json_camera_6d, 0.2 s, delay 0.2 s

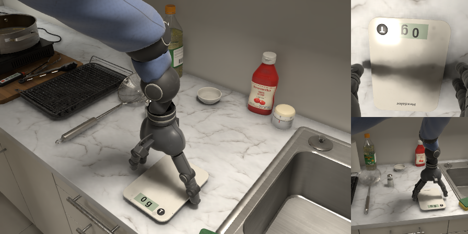R -27 146 772, 1 80 59, -77 -37 52, 152, tips 0 -92 177, 15 90 178, -15 90 178. Camera 612, -1 -81 -59
{"arm": {"position": [-0.027, 0.146, 0.772], "rotation": [-0.634, 0.464, -0.618, -0.773, -0.370, 0.515], "gripper": 0.152, "thumb": [0.000, -0.092, 0.177], "index": [0.015, 0.090, 0.178], "middle": [-0.015, 0.090, 0.178]}}

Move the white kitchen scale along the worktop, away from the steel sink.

{"arm": {"position": [-0.027, 0.154, 0.778], "rotation": [-0.634, 0.465, -0.618, -0.773, -0.369, 0.516], "gripper": 0.152, "thumb": [0.000, -0.092, 0.177], "index": [0.015, 0.090, 0.178], "middle": [-0.015, 0.090, 0.178]}}
